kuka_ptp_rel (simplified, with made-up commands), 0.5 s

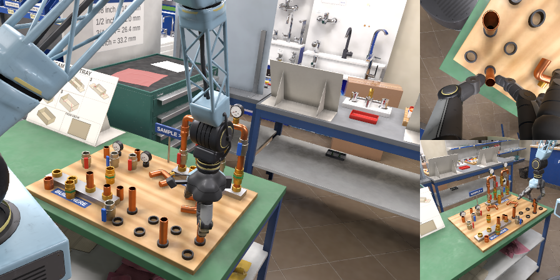R joints 6 40 7 124 -14 17 -41, 585 4 82, 0 1 -100, 59 81 1, 18, tips 0 -21 176, 30 125 157, 0 20 179, -30 120 161. Torso joints 593. Base. Camera -1 -558 718, 65 63 -42, 72 -69 9

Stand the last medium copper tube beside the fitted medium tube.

PTP_REL {A1 0.42, A2 -2.24, A3 0.78, A4 0.53, A5 0.41, A6 1.75, A7 -0.15}
GRIP(0.1)
SET_thumb({thumb_x 0.0, thumb_y 24.4, thumb_z -12.2})
SET_index({index_x 0.0, index_y -14.0, index_z 11.0})
SET_middle({middle_x 0.0, middle_y -35.1, middle_z -21.6})
SET_ring({ring_x 0.0, ring_y -14.5, ring_z 12.0})
